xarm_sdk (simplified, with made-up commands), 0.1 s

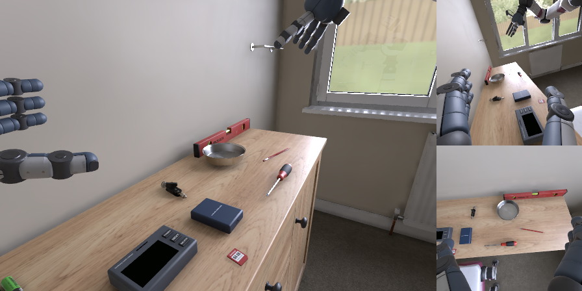R 438 -419 355, 64 -4 -77, -2 -100 3, 126, tips 0 -99 128, 23 100 130, 0 100 130, -23 100 130. L 549 102 261, -14 -99 -7, -94 15 -29, 126, tips 0 76 145, 23 -74 147, 0 -74 147, -23 -74 147. Camera 261 209 326, 50 -79 -34, -85 -53 -2
right.set_servo_cartesian([437.7, -419.2, 354.9, 177.8, -39.5, 0.2])
right.set_gripper_position(850)
right.move_thumb(0.0, -99.4, 127.8)
right.move_index(23.0, 100.3, 129.9)
right.move_middle(0.0, 100.3, 129.9)
right.move_ring(-23.0, 100.3, 129.9)
left.set_servo_cartesian([548.9, 101.8, 261.4, -103.4, -72.4, -175.3])
left.set_gripper_position(850)
left.move_thumb(0.0, 75.8, 144.9)
left.move_index(23.0, -74.1, 146.5)
left.move_middle(0.0, -74.1, 146.5)
left.move_ring(-23.0, -74.1, 146.5)

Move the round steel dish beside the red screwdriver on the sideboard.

right.set_servo_cartesian([459.6, -419.9, 322.7, 177.9, -37.9, 2.2])
right.move_thumb(0.0, -88.4, 134.8)
right.move_index(23.0, 95.3, 133.9)
right.move_middle(0.0, 95.3, 133.9)
right.move_ring(-23.0, 95.3, 133.9)
left.set_servo_cartesian([549.1, 101.8, 261.4, -103.4, -72.4, -175.3])
